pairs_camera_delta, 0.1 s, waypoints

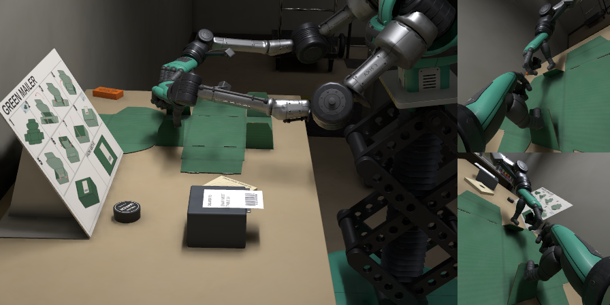R -146 -141 1877, -23 97 -5, -38 -14 -91, 28, tips 17 17 107, 16 76 108, 6 43 75, -10 40 66, -21 39 59. L -151 -99 1790, -20 65 74, 33 75 -57, 28, tips 17 -17 107, 16 -76 108, 6 -44 74, -10 -40 66, -21 -39 60. Base. Camera 1446, 2 -92 -39

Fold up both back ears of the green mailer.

R: position x=-1 y=+13 z=-1 rotation rx=-11.6 ry=-2.2 rz=+5.5 grip=-1 thumb thumb_x=-1 thumb_y=+0 thumb_z=+0 index index_x=+0 index_y=+0 index_z=+0 middle middle_x=+0 middle_y=-1 middle_z=+0 ring ring_x=+0 ring_y=-1 ring_z=+0 little little_x=+0 little_y=+0 little_z=+0 | L: position x=+0 y=+8 z=+12 rotation rx=+12.1 ry=-1.7 rz=+4.8 grip=-1 thumb thumb_x=-1 thumb_y=+1 thumb_z=+1 index index_x=+0 index_y=+0 index_z=+0 middle middle_x=+0 middle_y=+0 middle_z=+0 ring ring_x=+0 ring_y=+0 ring_z=+0 little little_x=+0 little_y=+0 little_z=+0 | base forward=+0 left=+0 turn_left=+0.0
